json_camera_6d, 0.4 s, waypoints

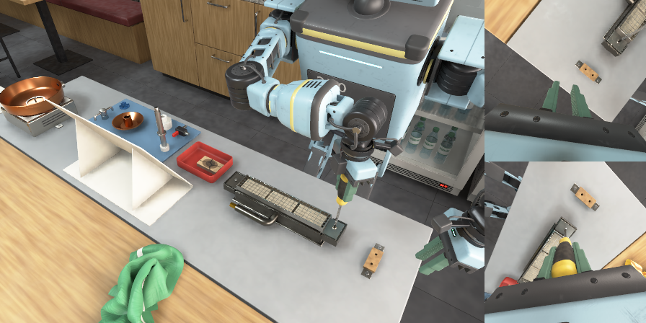R 244 71 825, 0 74 67, 24 65 -72, 29. L 387 213 730, -36 65 67, 15 -67 73, 24. Base. Camera 802, -1 -74 -67
{"right": {"position": [0.244, 0.071, 0.825], "rotation": [0.970, -0.165, 0.179, 0.243, 0.650, -0.720], "gripper": 0.029}, "left": {"position": [0.387, 0.213, 0.730], "rotation": [-0.922, -0.363, -0.137, 0.155, -0.668, 0.727], "gripper": 0.024}, "base": [0.000, 0.000, 0.000]}

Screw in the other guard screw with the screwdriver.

{"right": {"position": [0.243, 0.066, 0.822], "rotation": [0.932, -0.256, 0.256, 0.362, 0.623, -0.694], "gripper": 0.000}, "left": {"position": [0.387, 0.214, 0.730], "rotation": [-0.922, -0.363, -0.138, 0.155, -0.669, 0.727], "gripper": 0.024}, "base": [0.000, 0.000, 0.000]}
